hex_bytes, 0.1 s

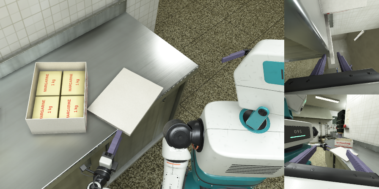R 485 897 820, -92 7 -40, -39 14 91, 128. L -4 1133 589, 31 0 95, 0 -100 0, 46. Camera 2042, 7 81 59, 100 -9 0

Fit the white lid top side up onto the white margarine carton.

8008008008008008000007E980085F800800800AD8
